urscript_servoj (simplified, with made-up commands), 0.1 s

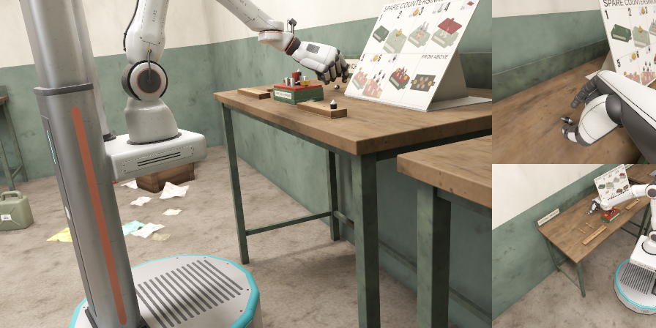R joints 6 13 118 -97 23 152, 721 -123 899, 59 18 -79, 33 -94 3, 25, tips 21 33 177, 23 100 178, 2 58 92, -15 54 83, -31 54 77. Torso joints 400. Base. Camera -375 -1227 1058, 50 82 -28, 83 -55 -11
servoj([0.1134, 0.2208, 2.0618, -1.6867, 0.4033, 2.6586])
rq_move(208)
set_thumb([0.021, 0.033, 0.177])
set_index([0.023, 0.100, 0.178])
set_middle([0.002, 0.058, 0.092])
set_ring([-0.015, 0.054, 0.083])
set_little([-0.031, 0.054, 0.077])
set_torso([0.400])
set_base([0.000, 0.000, 0.0000])

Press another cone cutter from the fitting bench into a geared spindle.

servoj([0.1131, 0.2227, 2.0607, -1.6888, 0.4035, 2.6608])
rq_move(209)
set_middle([0.005, 0.057, 0.091])
set_little([-0.030, 0.054, 0.078])
set_base([0.000, 0.000, 0.0001])
